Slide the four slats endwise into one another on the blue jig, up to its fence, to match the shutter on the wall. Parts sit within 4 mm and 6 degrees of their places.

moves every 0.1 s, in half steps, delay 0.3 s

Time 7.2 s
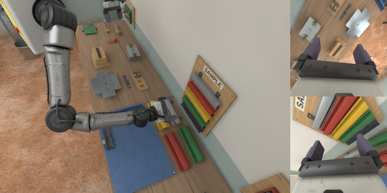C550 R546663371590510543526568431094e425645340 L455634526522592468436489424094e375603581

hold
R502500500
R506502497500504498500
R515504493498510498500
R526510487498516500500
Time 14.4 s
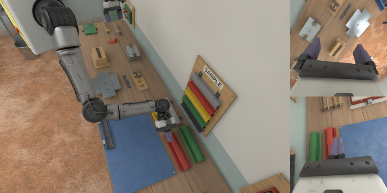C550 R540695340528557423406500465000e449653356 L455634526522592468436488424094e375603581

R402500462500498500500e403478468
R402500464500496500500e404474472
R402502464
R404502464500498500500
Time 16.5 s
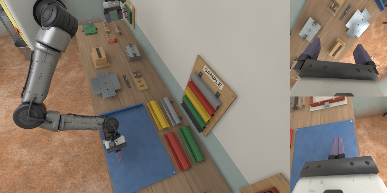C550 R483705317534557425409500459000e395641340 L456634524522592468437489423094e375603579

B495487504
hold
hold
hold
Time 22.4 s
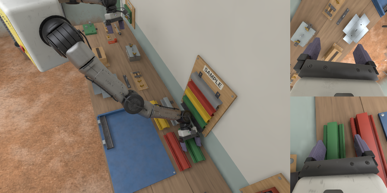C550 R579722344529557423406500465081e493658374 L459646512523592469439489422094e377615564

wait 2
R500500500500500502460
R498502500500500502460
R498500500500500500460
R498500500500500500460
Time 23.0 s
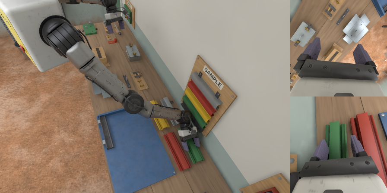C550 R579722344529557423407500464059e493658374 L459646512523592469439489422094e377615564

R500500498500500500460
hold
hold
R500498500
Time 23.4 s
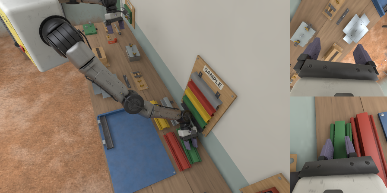C550 R579722344529557423406499465033e493658374 L459646512523592469439489422094e377615564

R500486500
R500470500
R497450496
R487440494
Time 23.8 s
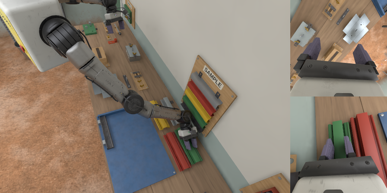C550 R579721344529557423406499465031e493658374 L459646512523592469439489422094e377615564

R464456485
R440476476500498500500
R419492467e416526433
R406498462
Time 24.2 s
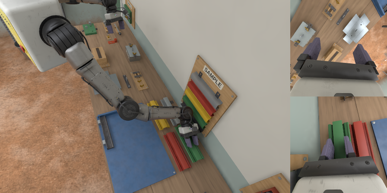C550 R577711343529557423407500464031e487660366 L459646512523592469439489422094e377615564

R401502459
R401502459498500500500
R401500459
R402502461500498500500
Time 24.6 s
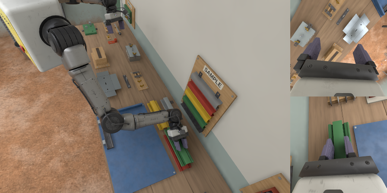C550 R558709336530557424407500463031e470665351 L459646512523592469439488422094e377615564

R402502461
R402500461
R402500461500500500500 L500500500
R401500459e403480471
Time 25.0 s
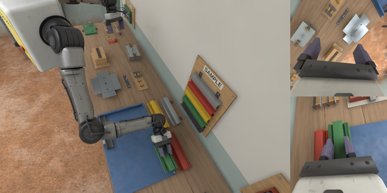C550 R537709327531557424408499462031e449665338 L459646512523592469439489422094e377615564

R403500459500498500500
R404502461
R404502463
R408506464
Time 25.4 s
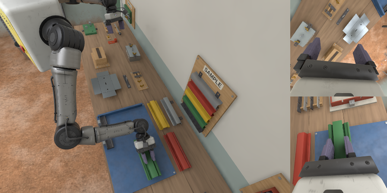C550 R515709318531557424408500462031e429661330 L459646512523592469439489422094e377615564

R427524472
R453540480500498500500
R477540491
R492532497
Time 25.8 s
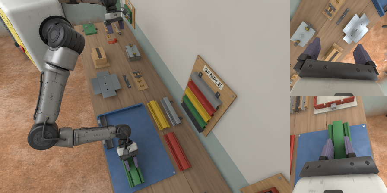C550 R495710310532557424408500461031e409653326 L459646512523592469439488422094e377615564

R498520500
hold
R500500500
hold
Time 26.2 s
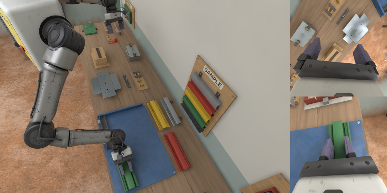C550 R490718308533557425408500460031e404654327 L459646512523592469439489422094e377615564

hold
R500500502500502502500
R499504506500504502500
R496506515
R491508523
R488506528
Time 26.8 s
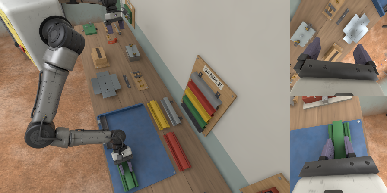C550 R490719309532557425408499461031e405654328 L459646512523592469439489422094e377615564

R488502530
R483502539
R479502553
R471502569
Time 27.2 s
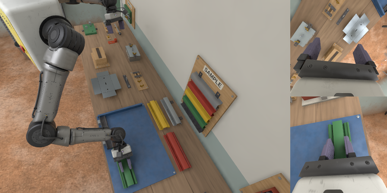C550 R489720313531557424408499462031e404656330 L459646512523592469439489422094e377615564

R467502583
R466502588
R466502588
R466500588
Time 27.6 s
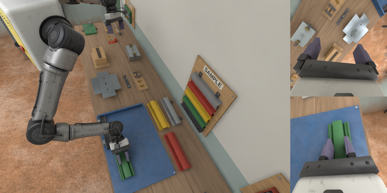C550 R484720324531557424408499462031e400658334 L459646512523592469439489422094e377615564

R464500588
R465500586
R468500579
R474500562
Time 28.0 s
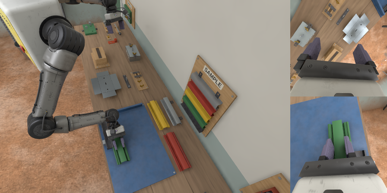C550 R477720343531557424408499462031e395663343 L459646512523592469439489422094e377615564

R482500545
R490500530
R493500521
hold
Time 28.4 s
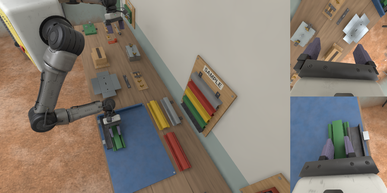C550 R470720359531557424408499462031e391667352 L459646512523592469439489422094e377615564

R499500504
hold
hold
R499500504502500500515
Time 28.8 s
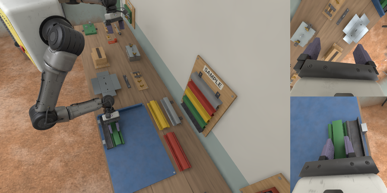C550 R468720364531557424408499462031e390668355 L459646512523592469439489422094e377615564

hold
hold
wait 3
R500492498
R500478500
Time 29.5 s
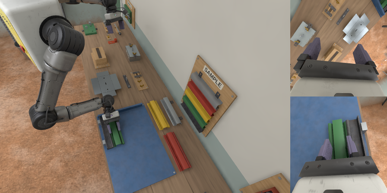C550 R468720364531558424407499462046e390668355 L459646512523592469439489421094e377615564

R506464503500500500510
R519454507
R543460516
R569478529
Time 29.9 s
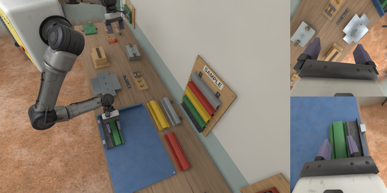C550 R468717364531558424407499462046e390667354 L459646512523592469439489422094e377615564

R590492538
R597498543
R599500543e580544568
R599500543502502500500e574540581
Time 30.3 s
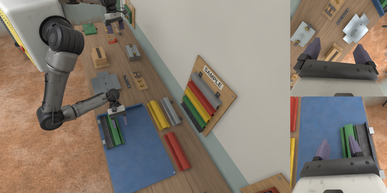C550 R479710369531558424408499462056e396671356 L459646512523592469439489421094e377615564

R597500545e582532569
R597498543
R599498541
R599500543
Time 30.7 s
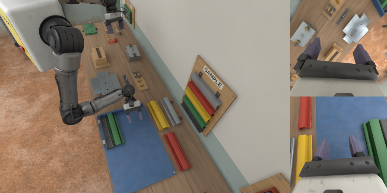C550 R501710379530559425407499463056e414681370 L459646512523592469439489421094e377615564

R595500543502500502500
R588498540
R571498533
R547500522
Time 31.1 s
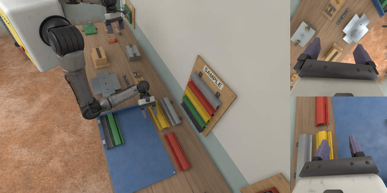C550 R522710388530558424407499463056e435685381 L459646512523592469439489421094e377615564

R526502513
hold
hold
R500500500
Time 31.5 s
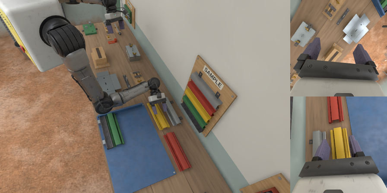C550 R536710394529559425407499463056e450683389 L459646512523592469439489422094e377615564

hold
hold
hold
hold
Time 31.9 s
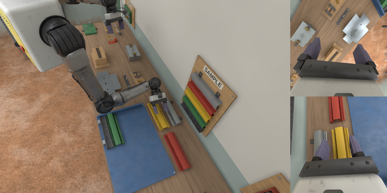C550 R537710395529559425407499463056e451683390 L459646512523592469439489422094e377615564

R500514498
R500528500
R498540500
R498546500
R500540500
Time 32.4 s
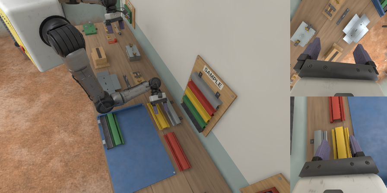C550 R537711394529559425407499463056e452683390 L459646512523592469439489422094e377615564

R500528500
R500514502
hold
R500500500
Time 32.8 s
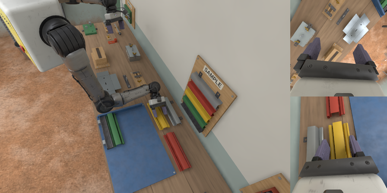C550 R537720394529559425407499463056e452683391 L459646512523592469439489422094e377615564

R500500500502500500460
R500500500502500500460
R500500500500500500460
hold
